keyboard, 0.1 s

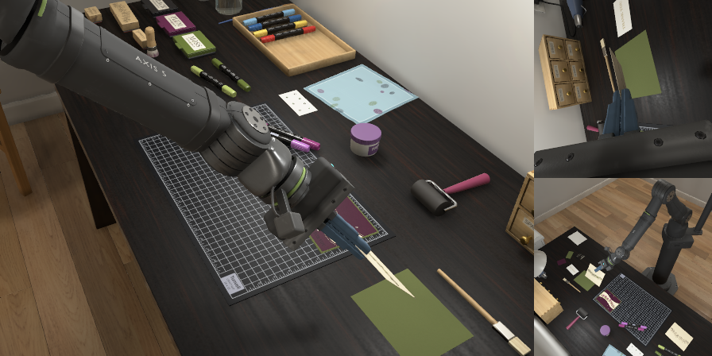R 120 569 522, 72 67 -17, -68 63 -38, 0. Camera 686, 0 65 76, 100 0 0

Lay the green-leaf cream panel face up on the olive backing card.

> d19 f5 s7
